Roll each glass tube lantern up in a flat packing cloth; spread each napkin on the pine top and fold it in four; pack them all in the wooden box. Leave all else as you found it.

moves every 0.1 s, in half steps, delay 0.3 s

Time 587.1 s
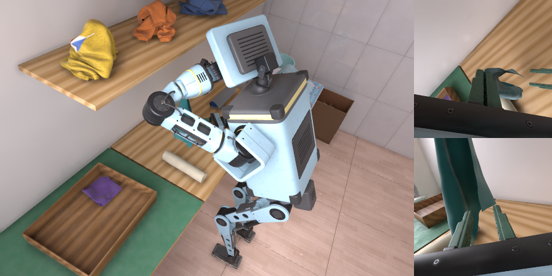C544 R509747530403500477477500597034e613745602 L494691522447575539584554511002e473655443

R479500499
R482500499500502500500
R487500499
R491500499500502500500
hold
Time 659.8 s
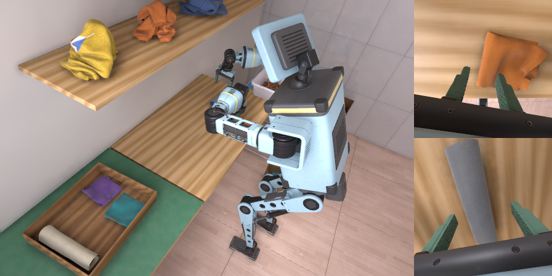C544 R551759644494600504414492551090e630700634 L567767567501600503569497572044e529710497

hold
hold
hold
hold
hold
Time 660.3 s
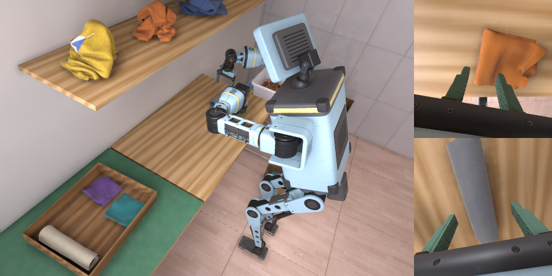C544 R552760644494600504414493551090e632700634 L568767567501600503569497572044e531710498

R500504500 L500504500
R503510499 L502506501
R503518499 L503512502
R503522499 L505516503
R505530499 L505522503
R505534499 L505524503
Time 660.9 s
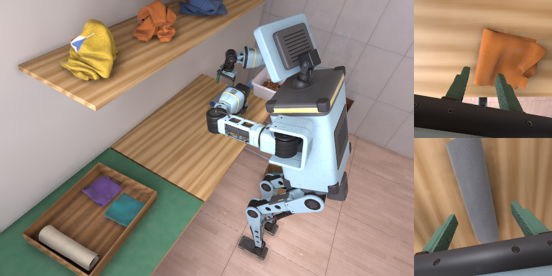C544 R552760644494600504414493551090e632701634 L569767568501600503569497572044e532710498

R505534499500502500500 L507524504500502500500
R503532499 L505524503
R503532499 L503522502
R501530498 L502522501
R500528500 L503520499
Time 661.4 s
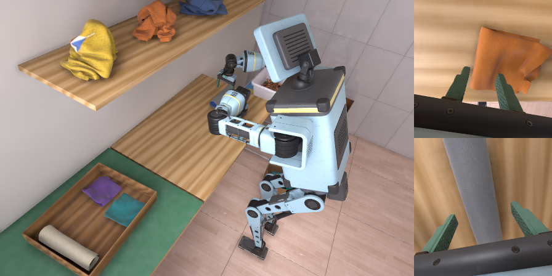C544 R553768644494600504414493551090e633704634 L570773569501600502569497572044e534713499

R502528501 L501520498
R502528501 L500520500
R500528500 L499520502
R500526500 L500518500
R500520500 L500514500
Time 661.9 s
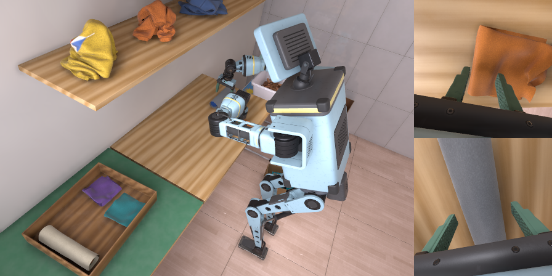C544 R554777644494600504414493551090e633708633 L571779569501600502569497572044e535716499

R500514500 L498510499
R498510499 L500506500
hold
hold
hold
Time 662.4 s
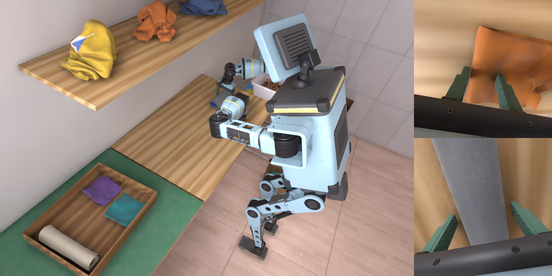C544 R554783644494600504414493551090e632710632 L571783569501600503570497572044e536719499

hold
L498500499
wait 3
R499500502498500499494
R496500502
R493500503
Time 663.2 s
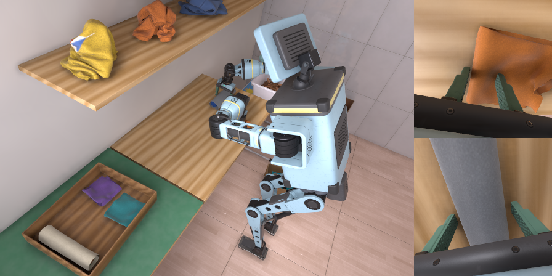C544 R554783644494600504414493551090e632711632 L570784569501600503569497572044e536719498

R495500501500500500494
R496500502
R496500502500500500494
R496500502
R496500502500500500494
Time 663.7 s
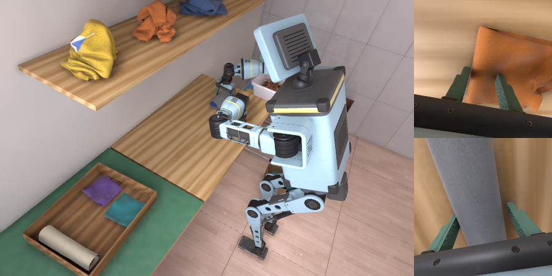C544 R553783645494600503414493551078e630711631 L570783569501600503569497572044e536719498

hold
R498500499500500500494
hold
R500500500502500501494
hold
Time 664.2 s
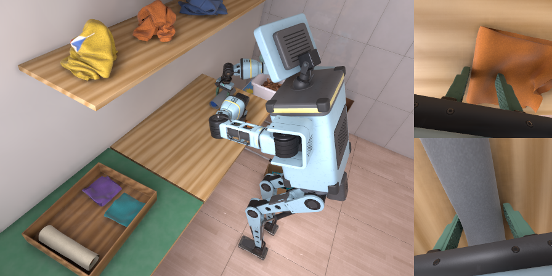C544 R552783645494600503414494551061e629711631 L570783569501600503569497572044e536719498

R502500501500500500494
R500500500
R500500500500500500494
hold
hold
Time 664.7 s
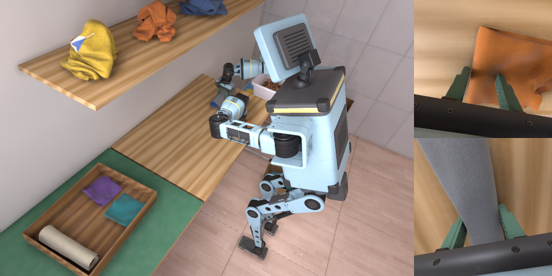C544 R552783645494600504414493551050e629711631 L570783569501600503569497572044e536719498

hold
hold
L500506500
L500510500
L501508498
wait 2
L500502500
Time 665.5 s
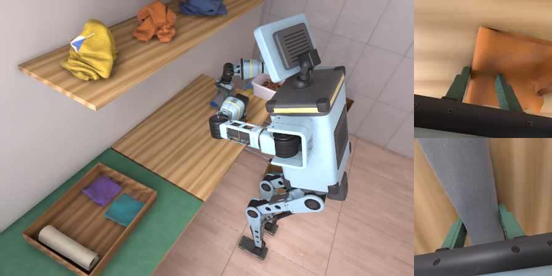C544 R552783645494600504414493551050e629711631 L570785569501600503569497572044e536719498

hold
L500502500
L500504500
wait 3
L500504500501500498495
L502504501501500498490
L503504502501500498500
L502504504501500498495
L502504504
L505504503500500500495
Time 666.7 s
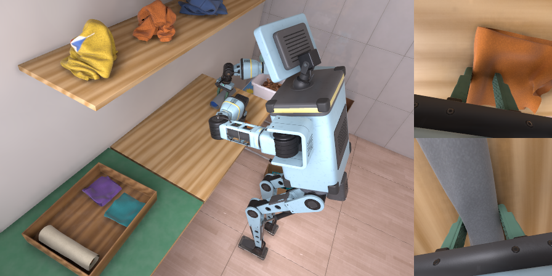C544 R552783645494600504414493551050e629711631 L571785569503600504569496572034e536720498

L505504503
L503504502501500498496e501496503
L503504502
L502504504501500498500
hold
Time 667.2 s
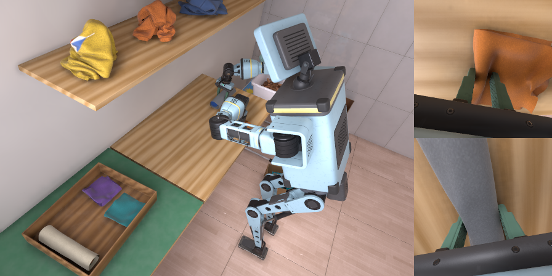C544 R552783645494600504414493551050e629711631 L571785570503600504569494572025e536720498

hold
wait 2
L502504501500500500496
L503504502501500498490
L505504503
L503504502503500499495
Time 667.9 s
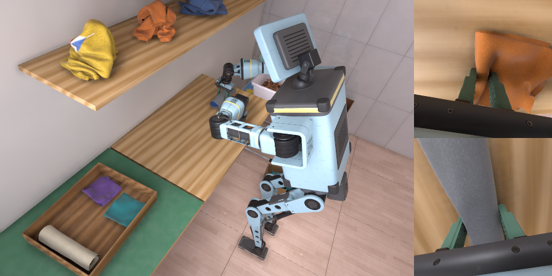C544 R552783645494600504414493551050e629711631 L572785570505600505569493572022e536720498

L504504505504500498500
L504504505
L505504503501500498490
L503504502
L502504501501500498496
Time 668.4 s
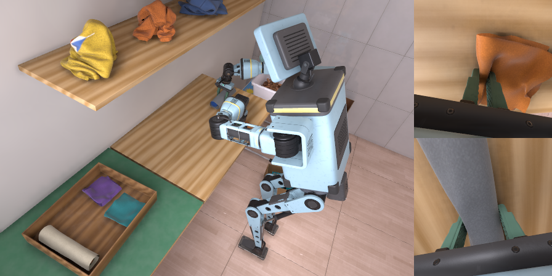C544 R552783645494600504414493551050e629711631 L573785571506600507569491572013e536720498

L502504501501500498494
L500504500500500500494
hold
hold
hold
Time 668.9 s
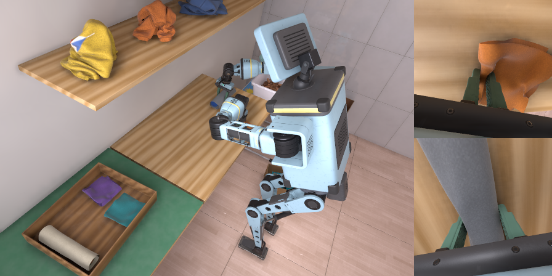C544 R552783645494600504414493551050e629711631 L573785572507599508569489572012e536720498

hold
R500498500 L500502500
R500494500 L502498501
R500488500 L502492501
R500484500 L502486501
R500480500 L502482501
R501476498 L502480501
R503474499 L501478503
R503476499 L502476501
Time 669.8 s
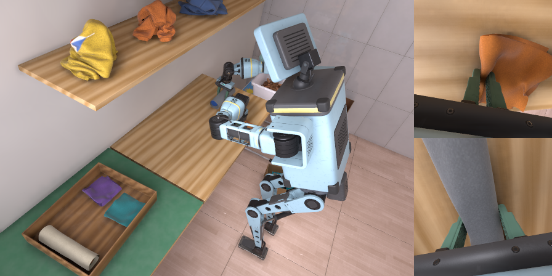C544 R552781645494600504414493551050e630710631 L574783572507599508569489572012e536720498

R503478499 L502478501
R501478498 L501478503
R500480500 L501480503
R500482500 L502484501
R501486498 L500488500
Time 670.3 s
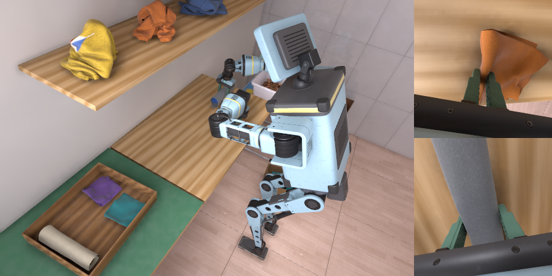C544 R553775645494600504415493551050e631707633 L574777572507599508569489572012e535717499

R501492498 L500492500
R502496501
hold
hold
hold
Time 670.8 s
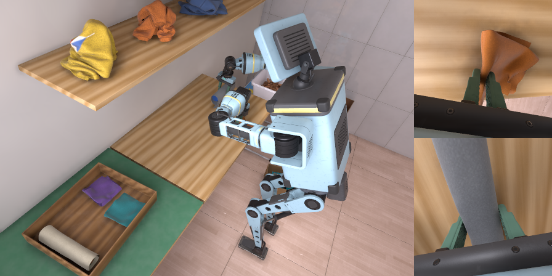C544 R553771644494600504414493551050e632706633 L574773573507599508569489572012e535715499

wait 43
R500496500 L500496500
R501492498 L500492500
R504484498 L502484501
R504478498 L501480503499500502500
R504474498 L501474503e498478511
R505470499 L501470503499500502500
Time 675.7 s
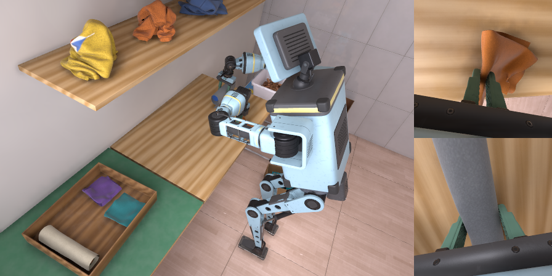C544 R553771644494600504414493551050e632705633 L574773573507599508569489572012e535715499

R507470497 L501470503499500502500
R507470497 L501470503496500502500
R507470497 L501470503
R505468499e509480505 L501468505499500502500
R507470497 L500468504499500502500
